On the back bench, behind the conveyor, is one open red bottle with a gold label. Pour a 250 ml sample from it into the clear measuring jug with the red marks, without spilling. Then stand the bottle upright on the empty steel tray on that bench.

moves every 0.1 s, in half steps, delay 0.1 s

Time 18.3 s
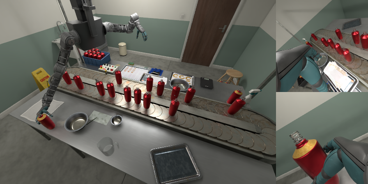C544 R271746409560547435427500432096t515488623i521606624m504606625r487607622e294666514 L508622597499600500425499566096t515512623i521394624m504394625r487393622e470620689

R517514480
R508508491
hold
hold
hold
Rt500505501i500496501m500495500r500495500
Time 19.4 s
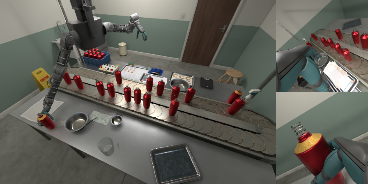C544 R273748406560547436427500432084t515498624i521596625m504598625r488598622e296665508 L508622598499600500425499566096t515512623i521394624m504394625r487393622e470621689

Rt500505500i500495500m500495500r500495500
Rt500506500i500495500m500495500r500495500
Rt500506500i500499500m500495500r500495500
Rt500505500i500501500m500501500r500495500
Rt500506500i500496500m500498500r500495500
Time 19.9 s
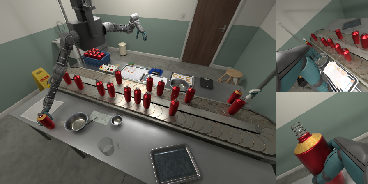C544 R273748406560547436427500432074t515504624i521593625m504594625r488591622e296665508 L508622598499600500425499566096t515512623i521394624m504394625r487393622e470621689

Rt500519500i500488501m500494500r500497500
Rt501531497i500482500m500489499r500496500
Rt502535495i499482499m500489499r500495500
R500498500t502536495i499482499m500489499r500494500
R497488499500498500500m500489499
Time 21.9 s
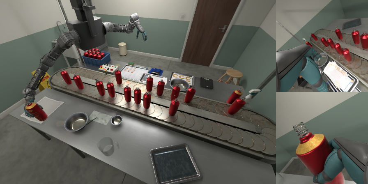C544 R274707407582547467463500407070t514505624i520589625m503592625r487591621e268646521 L508622598499600500425499566096t515512623i521394624m504394625r487393622e470621689

hold
hold
R495496497t505535494
hold
R497494497
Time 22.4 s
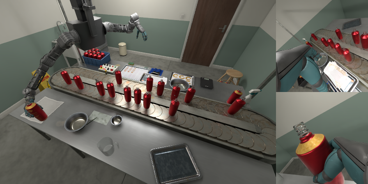C544 R273707407582547467462500407070t514506624i520589625m503592625r487591621e268646521 L508622598499600500425499566096t515512623i521394624m504394625r487393622e470620689

R499494496
hold
hold
B502500500
B506502500
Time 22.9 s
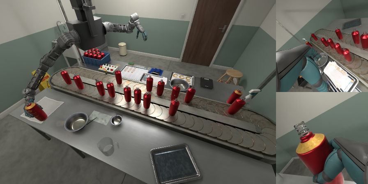C544 R273707407582547467462500407070t515506624i520589625m503592625r487591621e269646521 L508622598499600500425499566096t515512623i521394624m504394625r487393622e470620688

B513505500
B521507500
B528509500
B534511500
B541513500
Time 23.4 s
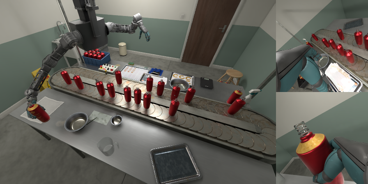C544 R285707402582547467462500407070t515506624i520589625m503592625r487591621e280646516 L520622593499600500425499566096t515512623i521394624m504394625r487393622e482621684

B546515500
B551517500
B556519500
B560520500
B563521500
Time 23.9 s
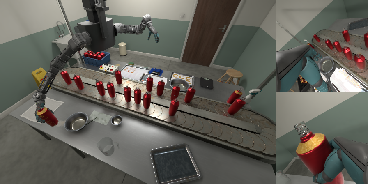C544 R313707391582547467462500407070t515506624i520589625m503592625r487591621e308646504 L547622581499600500425499566096t515512623i521394624m504394625r487393622e510621672

B566521500
B568522500
B568523500
B569523500
B569522500
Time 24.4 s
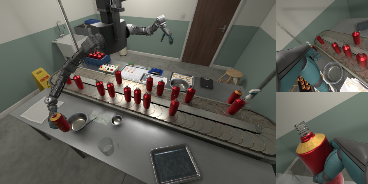C544 R348707376582547467462500407069t515506624i520589625m503592625r487591621e343646490 L583622567499600500425499566096t515512623i521394624m504394625r487393622e545621658

B567522500
B565522500
B563521500
B560520500
B556518501
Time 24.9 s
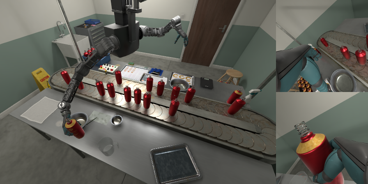C544 R382707362582547467462500407069t515506624i520589625m503592625r487591621e377646476 L617622553499600500425500566096t515512623i521394624m504394625r487393622e579621644

B551516501
Rt503535495 B546515500
B540514500
B534512500
B528509500
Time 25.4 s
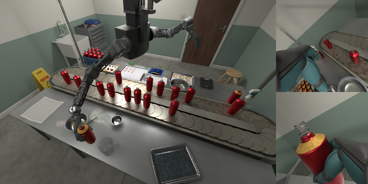C544 R406707352582547467463500407070t514506624i520589625m503592625r487591621e400646466 L640621543500600500425499566096t515512623i521394624m504394625r487393622e602620634

B521506500
B513504500
B506502500
hold
hold
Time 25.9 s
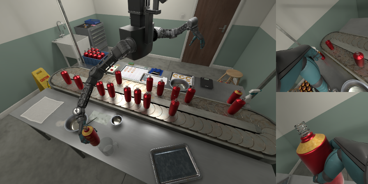C544 R412707349582547467463500407070t514506624i520589625m503592625r487591621e406646463 L646622541499600500425499566096t515512623i521394624m504394625r487393622e608620631

hold
hold
hold
R496496493497500509500
R492498488495498518500
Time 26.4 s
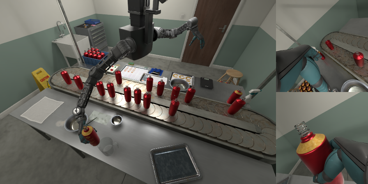C544 R411707349581549467463499407070t514506624i520589625m503592625r487591621e406646463 L646622541499600500425499566096t515512623i521394624m504394625r487393622e608621631

R491498484493498525500
R490498482491498530500
R490500480490498535500
R487502479490498535500
R487502479488496535500
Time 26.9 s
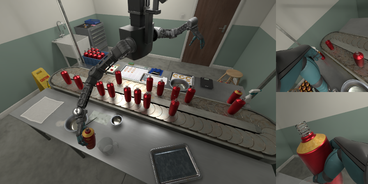C544 R408709344566566464468482407070t515506624i520589625m503592625r487590621e406646462 L646622541499600500425499566096t515512623i521394624m504394625r487393622e608621631

R488502481489496537500
R488504483489498537500
R490504480489498537500
R490508480489498537500
R490508480489498537500
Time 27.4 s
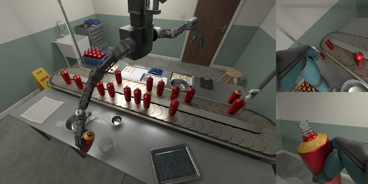C544 R405712339541581458480463409070t516505624i520589625m503592625r487590621e408648460 L646622541499600500425499566096t515512623i521394624m504394625r487393622e608621631

R488512483489498537500
R488516483489498537500t500535495r501495500
R486522483489498537500
R485528486487500538500
R484538490486500536500
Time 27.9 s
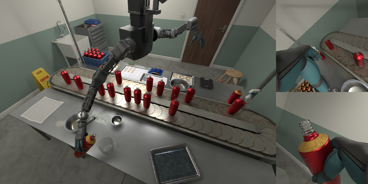C544 R401719335514585449496449414070t517505624i520588625m503591625r487589622e417656458 L646622541499600500425499566096t515512623i521394624m504394625r487393622e608620631

R485544492486500536500
R487536493486500536500t498535494m501490499
R490524495487500533500
R491512497488500529500
R491504497491500526500
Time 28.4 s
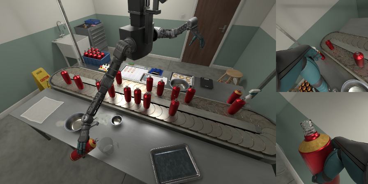C544 R398728333490579440513441420070t517505624i520588625m504591625r488589622e432664452 L646622541500600500425499566096t515512623i521394624m504394625r487393622e608620631

R492498496492502521500
R494496495493502517500t497536495
R497496497495500512500
R497494499499500509500
R497492497
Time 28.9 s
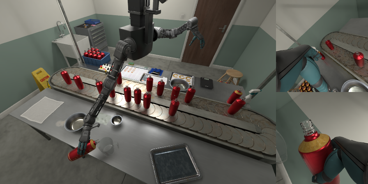C544 R396729333479574436520439423070t517505624i521588625m504591625r488589622e436666451 L646622541499600500425499566096t515512623i521394624m504394625r487393622e608621631

R497494497499500503500
hold
R499494498t496536494
hold
hold
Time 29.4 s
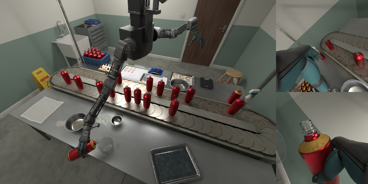C544 R396728333479574436520439423070t515505624i521588625m504591625r488589622e436666451 L646622541499600500425499566096t515512623i521394624m504394625r487393622e608621631

R502498499502504506500
R504498501503510510500
R504496501499508511500
R502494499497504509500
R497492497496500508500
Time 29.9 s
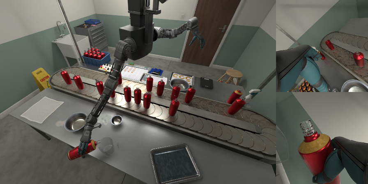C544 R397729333471572437520441422070t515505624i521588625m504591625r488589622e439668453 L646622541500600500425499566096t515512623i521394624m504394625r487393622e608621631

R497494497496500508500
R497494499497500509500
R499492498497500509500
R497490499497500509500
R497490499497500509500
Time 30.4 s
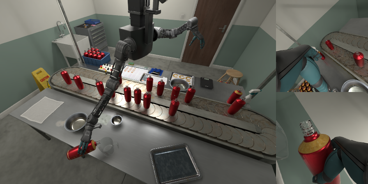C544 R396728333466568435525440424070t515505624i521588625m504591625r488589622e442669452 L646622541499600500425499566096t515512623i521394624m504394625r487393622e608621631

R499492498497500509500
R499492498496500508500
R499492498496500508500
R497492499496500508500
R499492498499500509500
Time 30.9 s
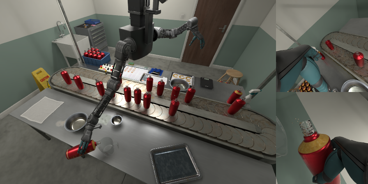C544 R396727333462564433529439426070t515505624i521588625m504591625r488589622e444670452 L646622541499600500425499566096t515512623i521394624m504394625r487393622e608621631

R499492498499500509500
R499492498498500507500
R499492498497500503500
R499492498499500503500
R499494498499500503500
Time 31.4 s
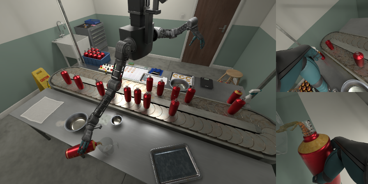C544 R396726333459561432532440427070t515505624i521588625m504591625r488589621e445670452 L646622541499600500425499566096t515512623i521394624m504394625r487393622e608621631

R499494498499500503500
R499494498499500503500
R499494498499500504500
R499494498
R499494498499500503500
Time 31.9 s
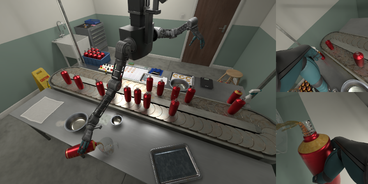C544 R396725333457559432533440427070t515505624i521588625m504591625r488589621e446670451 L646622541499600500425499566096t515512623i521394624m504394625r487393622e608621631

R499494498499500503500
R499494498499500503500
R499494498499500503500
R499494498499500503500
R499494498499500503500
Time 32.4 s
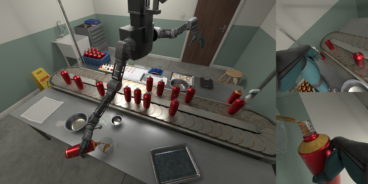C544 R396725332456558431535440428070t515505624i521588625m504591625r488589621e446670451 L646622541499600500425499566096t515512623i521394624m504394625r487393622e608621631

R500494500499500503500
hold
hold
hold
hold
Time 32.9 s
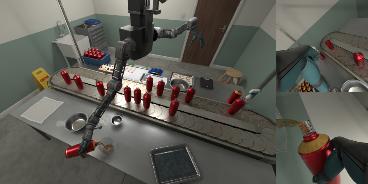C544 R396725333455557431535440428070t515505624i521588625m504591625r488589621e447671451 L646622541499600500425499566096t515512623i521394624m504394625r487393622e608621631

hold
hold
hold
hold
hold
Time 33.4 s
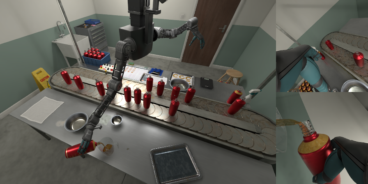C544 R396725333455557431535440428070t515505624i521588625m504591625r488589621e447671451 L646622541499600500425499566096t515512623i521394624m504394625r487393622e608621631

hold
R497498497501500502500
hold
R499496498499502503500
R499494498
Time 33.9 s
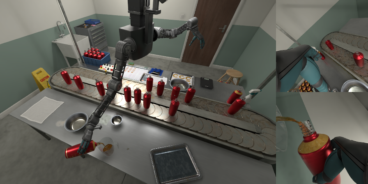C544 R396725332454556431535440428070t515505624i521588625m504591625r488589621e447670451 L646622541499600500425499566096t515512623i521394624m504394625r487393622e608621631

R500496500501500502500
R497494499
R499494498499500503500t498536495i500484500
hold
R499496498499500503500
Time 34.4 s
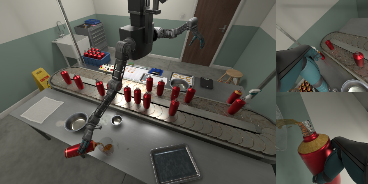C544 R396724332454555431536440428070t515505624i521588626m504591625r488589621e448671451 L646622541499600500425499566096t515512623i521394624m504394625r487393622e608621631

hold
R499494498
R502494499499500503500
hold
hold
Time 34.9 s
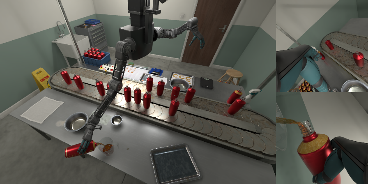C544 R396724333453554430537441429070t515504624i522588626m504591625r488589621e448671451 L646622541499600500425499566096t515512623i521394624m504394625r487393622e608621631

hold
hold
hold
hold
Rt499536495r499495500
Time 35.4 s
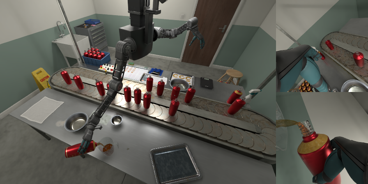C544 R396724333453554430537441429070t515504624i522588626m504591625r488589621e448671451 L646622541499600500425499566096t515512623i521394624m504394625r487393622e608621631

hold
hold
hold
hold
R499494498499500503500
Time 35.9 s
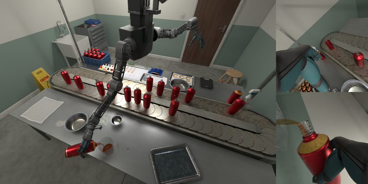C544 R396724332453554430537440429070t515504624i521588626m504591625r487589621e448671451 L646622541499600500425499566096t515512623i521394624m504394625r487393622e608621631

R499494498499500504500
R499494498499500504500
hold
hold
hold
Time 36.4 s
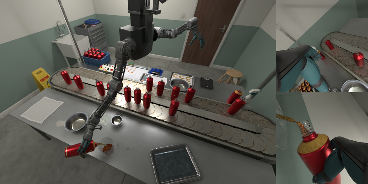C544 R396723332451552430539441429070t515504624i521588626m504591625r487589621e448671451 L646622541499600500425499566096t515512623i521394624m504394625r487393622e608621631

hold
hold
hold
hold
hold
